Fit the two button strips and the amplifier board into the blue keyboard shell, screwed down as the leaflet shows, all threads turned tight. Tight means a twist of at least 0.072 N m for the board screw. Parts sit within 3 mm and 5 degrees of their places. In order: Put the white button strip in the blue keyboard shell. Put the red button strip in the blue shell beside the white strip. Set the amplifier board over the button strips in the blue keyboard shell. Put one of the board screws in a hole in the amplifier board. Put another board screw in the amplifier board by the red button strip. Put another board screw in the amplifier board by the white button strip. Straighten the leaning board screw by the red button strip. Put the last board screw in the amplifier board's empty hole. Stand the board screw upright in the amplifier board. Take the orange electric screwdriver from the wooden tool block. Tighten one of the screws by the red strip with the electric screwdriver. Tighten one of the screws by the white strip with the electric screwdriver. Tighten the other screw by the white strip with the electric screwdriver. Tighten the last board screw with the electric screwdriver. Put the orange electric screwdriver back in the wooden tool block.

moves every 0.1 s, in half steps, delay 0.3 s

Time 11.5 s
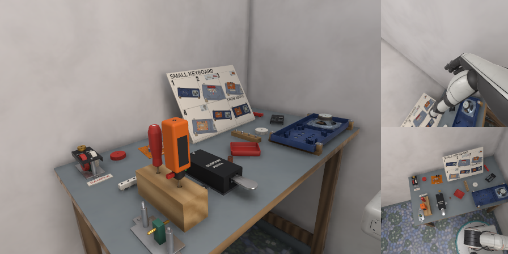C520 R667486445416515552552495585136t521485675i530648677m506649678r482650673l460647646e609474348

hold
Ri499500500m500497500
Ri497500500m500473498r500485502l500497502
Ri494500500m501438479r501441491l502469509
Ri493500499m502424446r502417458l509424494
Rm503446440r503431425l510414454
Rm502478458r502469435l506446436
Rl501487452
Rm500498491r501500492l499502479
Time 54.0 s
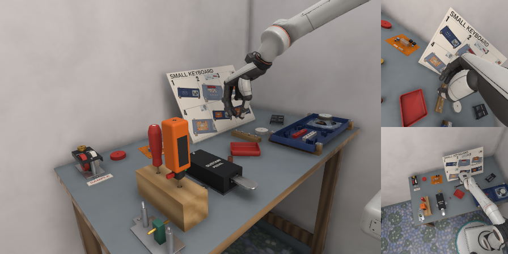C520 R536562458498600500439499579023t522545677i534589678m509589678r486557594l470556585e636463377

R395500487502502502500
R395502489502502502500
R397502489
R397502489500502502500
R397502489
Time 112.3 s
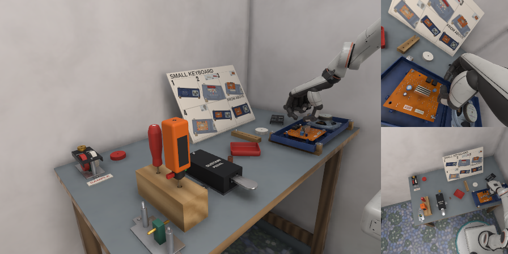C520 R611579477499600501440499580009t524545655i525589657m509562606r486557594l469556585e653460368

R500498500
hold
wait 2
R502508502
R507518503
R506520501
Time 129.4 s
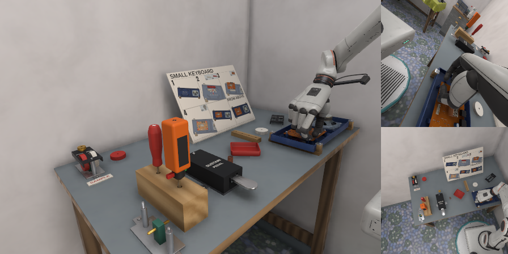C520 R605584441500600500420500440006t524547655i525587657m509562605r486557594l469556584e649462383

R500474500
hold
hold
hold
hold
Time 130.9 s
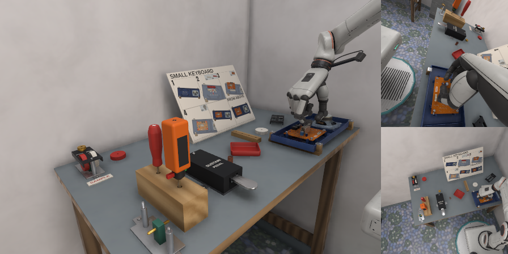C520 R610571450523597495407521470006t524547655i525587657m509562605r486557594l470555585e650461377

R503478522504534485500
R501478520502534488500
R499478518502536488500
R499478518502536488500
R499478518504536489500
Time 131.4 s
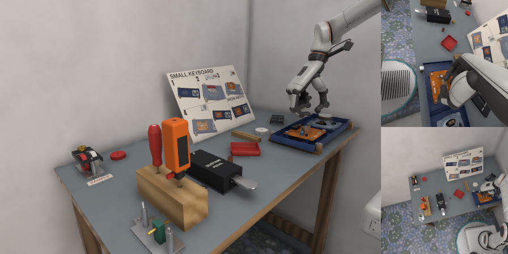C520 R611565456534593486407535504006t524547655i525587657m509562605r486557594l470555585e650461376

R498482516503536492500
R496480517503536492500
R494482515503536493500
R494482515503536493500
R496482515503536493500
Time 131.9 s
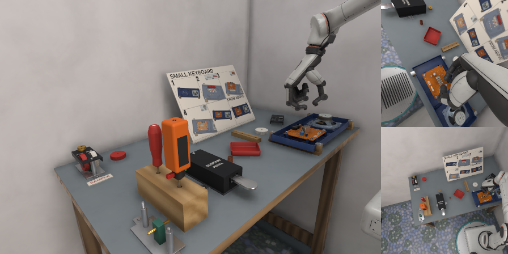C520 R611560460536590475416543534006t524547655i525587657m509562605r486557594l470555585e650461376

R494484515503538495500
R494486513503538495500
R492486511503536495500
R492486511502536498500
R494486511502536498500
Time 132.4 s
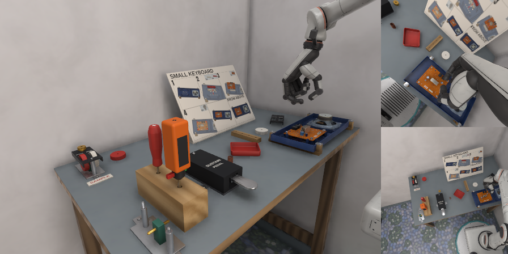C520 R608555464530589465436546562006t524547655i525587657m509562605r486557594l470555585e649461375

R494488513502538498500
R492490511504538497500
R492492511504538497500
R494492511502536498500
R494492511502536500500
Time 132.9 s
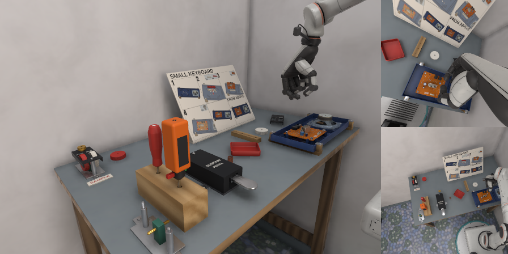C520 R605552467518589458463546581006t524547655i525587657m509562605r486557594l470555585e649461376

R494494511502536500500
R494494511502538500500
R496496511502538498500
R495498509502536498500
R497500508502536500500
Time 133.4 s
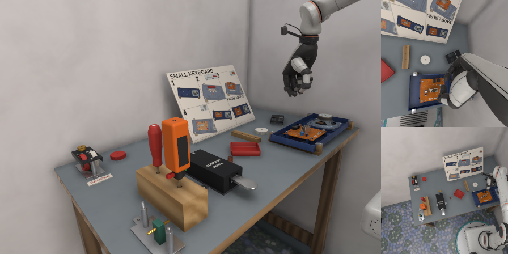C520 R602550470502589455495545589006t524547655i525587657m509562605r486557594l470555585e648461376

R497500508502538500500
R497500508502538498500
R499502510502536498500
R501504508502536498500
R501504508504538497500
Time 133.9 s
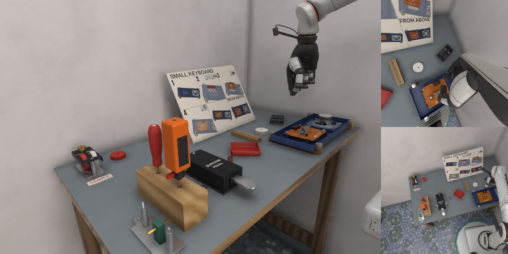C520 R600550473487590459527543586006t524547655i525587657m509562605r486557594l470555585e647461378

R501504506504538497500
R503506506502536498500
R505508505502536498500
R505508505502538498500
R507510503504538497500
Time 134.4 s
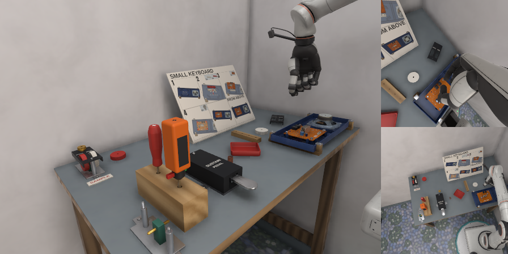C520 R600552476475591468557541572006t524547655i525587657m509562605r486557594l470555585e646462379

R508510503503536495500
R510510502503536495500
R508512503503536495500
R510514499503536493500
R512514498503536493500
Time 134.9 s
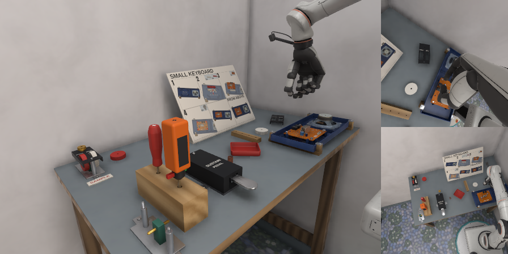C520 R601555478468593481580537548006t524547655i525587657m509562605r486557594l470555585e645462381

R516514498503536493500
R516514496503536493500
R515514494505538491500
R517516493505536491500
R519516491505534491500
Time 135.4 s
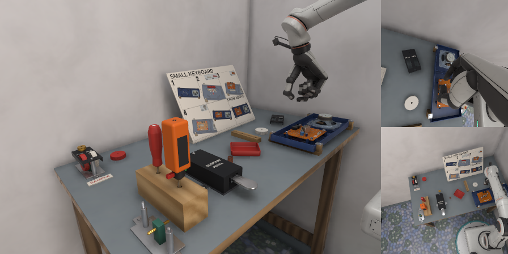C520 R605560478469595497594531515006t524547655i525587657m509562605r486557594l470555585e643463383

R521516489504536489500
R520516487504536489500
R520518485504536489500
R522518483504536487500
R522518483506534487500
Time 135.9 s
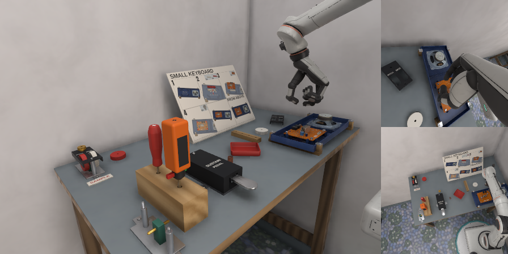C520 R610564477478597510596523486006t524547655i525587657m509562605r486557594l470555585e641464386

R523518480506534487500
R523518476506534485500
R523518476506534483500
R523518474506532483500
R524518470506532483500
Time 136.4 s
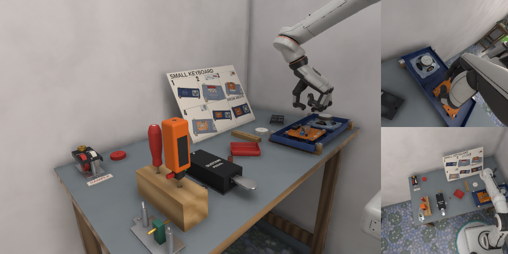C520 R618570472498598521587512452006t524547655i525587657m509562605r486557594l470555585e638465389

R523518466508532483500
R521520465507532481500
R519522463505528481500
R512522470504522485500
R506520475503514492500
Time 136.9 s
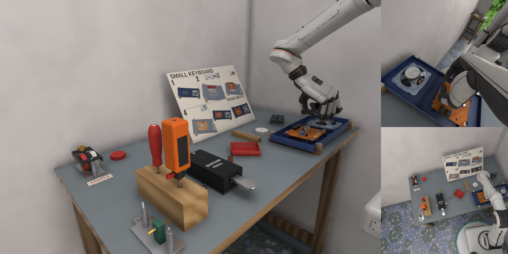C520 R624574465519595525572504431006t524547655i525587657m509562605r486557594l470555585e635467392

R504516485499508496500
R503512493
R502510500
R500510500
R500508500
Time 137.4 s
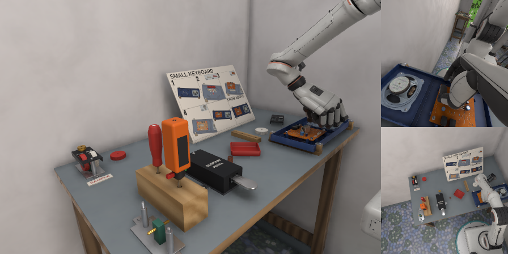C520 R626579459530592524563500422006t524547655i525587657m509562605r486557594l470555585e632468395

R502508498
R502504498
hold
hold
hold
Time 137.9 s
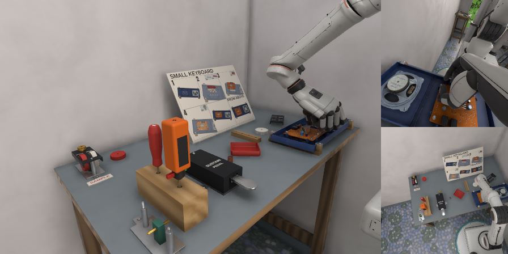C520 R626582459530593524563500422006t524547655i525587657m509562605r486557594l470555585e632469396

hold
R502502500
R502506500
R502508500
R502508500
R502506498
R502504498
